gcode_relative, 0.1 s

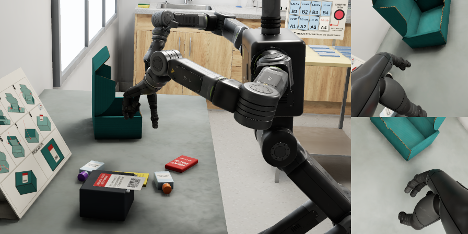R 374 -290 984, -42 4 -91, 77 55 -33, 40, tips 15 19 124, 24 74 125, 7 74 125, -10 40 66, -21 40 59. L 420 256 978, 1 -1 -100, -74 67 -2, 96, tips 15 9 124, 24 -101 126, 6 -103 126, -10 -40 66, -21 -39 60. Base. Camera 332 1828 1490, -1 -95 -30, -100 -1 4

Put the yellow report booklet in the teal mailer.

T2 G91 G1 X2.4 Y18.0 Z-1.1 A0.2 B0.1 C-6.0 S96.0
